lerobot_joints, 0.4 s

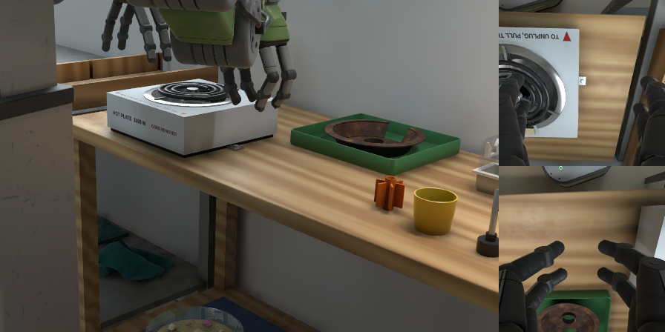R joints -20 -37 86 67 112 157 58, 401 -80 123, 0 0 -100, 27 96 0, 38, tips 19 -27 146, 18 27 146, -18 27 146, -18 -27 146. L joints 8 -10 82 42 117 152 4, 512 256 149, 0 0 -100, 26 97 0, 126, tips 19 75 147, 18 -74 147, -18 -73 147, -18 74 147. Torso joints 685. Base. Camera -589 -649 384, 82 48 -31, 51 -86 4
{"right_j1.pos": -20.0, "right_j2.pos": -36.7, "right_j3.pos": 86.1, "right_j4.pos": 66.7, "right_j5.pos": 112.2, "right_j6.pos": 157.0, "right_j7.pos": 57.6, "right_grip.pos": 30, "right_thumb_x.pos": 18.8, "right_thumb_y.pos": -27.0, "right_thumb_z.pos": 146.3, "right_index_x.pos": 18.4, "right_index_y.pos": 26.6, "right_index_z.pos": 146.3, "right_middle_x.pos": -18.4, "right_middle_y.pos": 26.8, "right_middle_z.pos": 146.2, "right_ring_x.pos": -18.4, "right_ring_y.pos": -26.7, "right_ring_z.pos": 146.3, "left_j1.pos": 7.7, "left_j2.pos": -10.2, "left_j3.pos": 82.4, "left_j4.pos": 42.3, "left_j5.pos": 116.6, "left_j6.pos": 152.0, "left_j7.pos": 4.0, "left_grip.pos": 100, "left_thumb_x.pos": 19.0, "left_thumb_y.pos": 74.7, "left_thumb_z.pos": 146.8, "left_index_x.pos": 18.4, "left_index_y.pos": -74.2, "left_index_z.pos": 146.8, "left_middle_x.pos": -18.4, "left_middle_y.pos": -73.4, "left_middle_z.pos": 147.1, "left_ring_x.pos": -18.4, "left_ring_y.pos": 74.2, "left_ring_z.pos": 146.8, "t1.pos": 684.5, "forward.pos": 0.0, "left.pos": 0.0, "turn_left.pos": 0.0}

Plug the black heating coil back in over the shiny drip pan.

{"done": true}
